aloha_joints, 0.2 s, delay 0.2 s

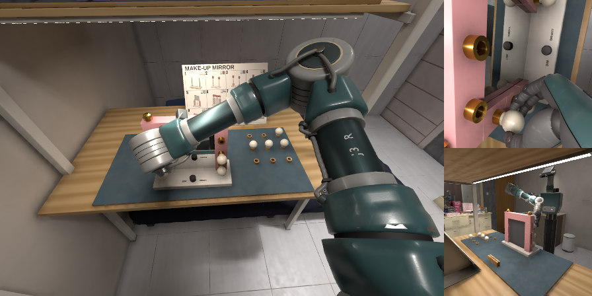R joints 108 21 -114 114 -124 67 59, 566 60 194, 81 49 -32, -3 -51 -86, 26, tips 15 23 124, 23 65 125, 6 64 125, -10 42 56, -22 42 51. Torso joints 647. Base. Head -17 45. Camera 130 -26 591, 68 -21 -70, -29 -96 0
[1.879, 0.358, -1.983, 1.990, -2.165, 1.175, 1.022, 0.28, 0.015, 0.023, 0.124, 0.023, 0.065, 0.125, 0.006, 0.064, 0.125, -0.010, 0.042, 0.056, -0.022, 0.042, 0.051, 0.647, 0.000, 0.000, 0.000, -0.299, 0.780]

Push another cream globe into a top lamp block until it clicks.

[1.877, 0.356, -1.983, 1.994, -2.168, 1.181, 1.029, 0.30, 0.015, 0.021, 0.125, 0.024, 0.067, 0.125, 0.006, 0.066, 0.125, -0.011, 0.042, 0.056, -0.021, 0.041, 0.051, 0.647, 0.000, 0.000, 0.000, -0.299, 0.781]
